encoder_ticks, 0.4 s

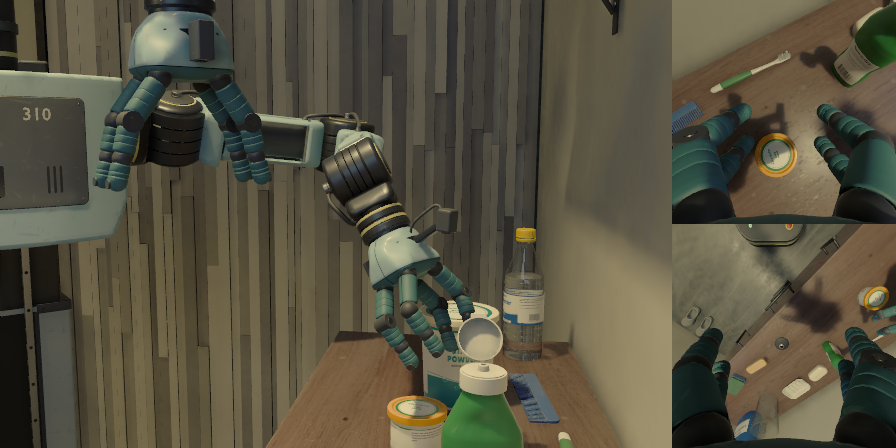R joints 117 -14 -99 39 -61 100 144, 497 87 340, 0 0 -100, 0 100 0, 112, tips 19 -66 131, 19 66 131, -19 66 131, -19 -66 131. L joints 66 77 -74 115 -126 66 -31, 532 366 142, 54 13 -83, 25 -97 1, 61, tips 19 39 131, 19 -38 131, -19 -39 131, -19 40 131. Torso joints 692. Camera 1068 -141 372, -82 56 -13, 56 83 0
3380,1884,920,2497,1353,3190,3690,112,19,-66,131,19,66,131,-19,66,131,-19,-66,131,2801,2927,1211,3358,616,2800,1698,61,19,39,131,19,-38,131,-19,-39,131,-19,40,131,692

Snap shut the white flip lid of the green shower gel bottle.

3380,1885,920,2498,1353,3189,3691,112,19,-66,131,19,66,131,-19,66,131,-19,-66,131,2861,2873,1270,3302,594,2764,1615,61,19,38,131,19,-39,131,-19,-39,131,-19,39,131,692
